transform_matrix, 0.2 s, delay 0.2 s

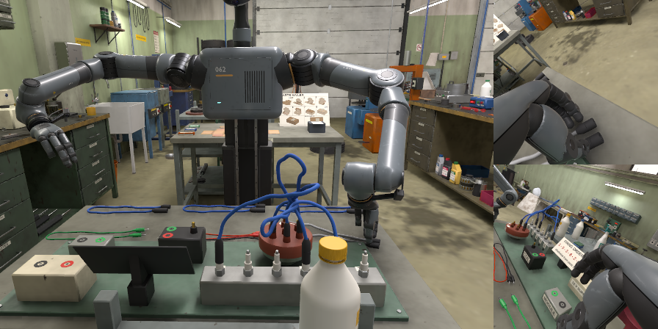R 423 -471 228, 11 41 -90, 74 58 35, 60, tips 17 9 123, 27 85 124, 6 85 124, -13 40 67. L 438 379 24, 8 8 -99, 94 -33 5, 27, tips 16 -24 123, 25 -67 125, 6 -67 124, -13 -40 67. Base. Camera 1281 107 473, -96 -8 -28, -8 100 -1
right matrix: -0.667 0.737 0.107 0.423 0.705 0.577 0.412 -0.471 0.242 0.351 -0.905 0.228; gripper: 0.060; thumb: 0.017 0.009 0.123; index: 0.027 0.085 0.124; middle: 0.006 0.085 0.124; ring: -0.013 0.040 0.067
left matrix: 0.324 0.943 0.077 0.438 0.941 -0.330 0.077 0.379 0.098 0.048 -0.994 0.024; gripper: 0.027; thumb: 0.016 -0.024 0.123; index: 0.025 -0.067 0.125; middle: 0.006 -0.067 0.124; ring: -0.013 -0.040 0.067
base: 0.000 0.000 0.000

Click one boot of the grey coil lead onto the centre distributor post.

right matrix: -0.667 0.738 0.106 0.424 0.705 0.578 0.410 -0.469 0.241 0.348 -0.906 0.229; index: 0.027 0.086 0.125; middle: 0.006 0.086 0.124
left matrix: 0.326 0.944 0.050 0.439 0.941 -0.329 0.082 0.380 0.094 0.021 -0.995 0.024; gripper: 0.020; thumb: 0.018 -0.031 0.123; ring: -0.013 -0.041 0.066
base: 0.000 0.000 0.001
